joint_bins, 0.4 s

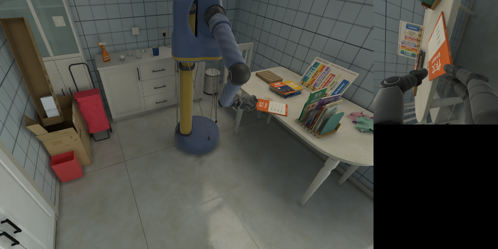R joints 41 74 -127 118 61 -3 -142, 465 -368 799, 84 42 -33, -22 -30 -93, 35, tips 0 -30 177, 15 27 178, -15 28 178. Torso joints 817. Base. Camera -90 -1807 1754, -2 77 -64, 100 3 1

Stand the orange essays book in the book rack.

95 97 138 105 189 132 136 59 128 128 128 128 128 128 128 128 128 128 128 128 128
